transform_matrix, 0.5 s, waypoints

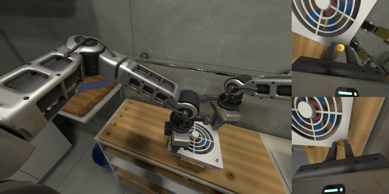R 510 -149 919, 0 -1 -100, 95 30 -1, 22. L 358 4 919, 0 0 -100, -97 -24 0, 33. Base. Camera 120 29 1327, 73 27 -63, 35 -94 0
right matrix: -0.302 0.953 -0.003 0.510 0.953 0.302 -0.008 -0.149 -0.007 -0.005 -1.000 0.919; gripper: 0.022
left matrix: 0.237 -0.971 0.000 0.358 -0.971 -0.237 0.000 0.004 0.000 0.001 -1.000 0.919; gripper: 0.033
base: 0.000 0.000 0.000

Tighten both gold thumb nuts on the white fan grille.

right matrix: 0.062 0.998 -0.004 0.510 0.998 -0.062 -0.003 -0.147 -0.003 -0.004 -1.000 0.919; gripper: 0.013
left matrix: 0.895 -0.445 0.000 0.358 -0.445 -0.895 0.000 0.004 0.000 0.000 -1.000 0.919
